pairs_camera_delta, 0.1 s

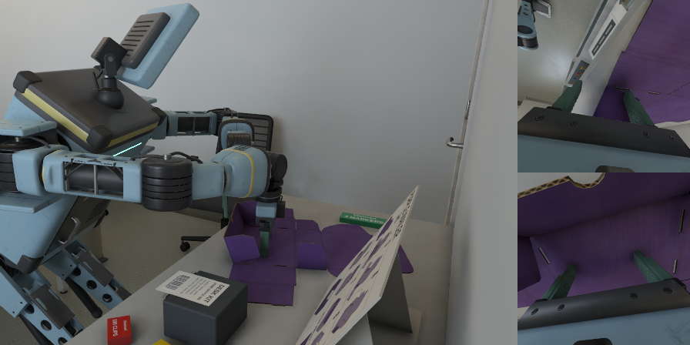R 19 182 1111, -3 96 29, 10 -29 95, 104. L -52 119 1248, 4 98 -19, 100 -5 -6, 76. Base. Camera 510, 4 -96 -29

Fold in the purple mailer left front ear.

R: position x=+0 y=+8 z=+2 rotation rx=+0.4 ry=-0.1 rz=+0.1 grip=-1 | L: position x=+1 y=+9 z=-26 rotation rx=-1.7 ry=+0.2 rz=+2.5 grip=-20 | base forward=+0 left=+0 turn_left=+0.0
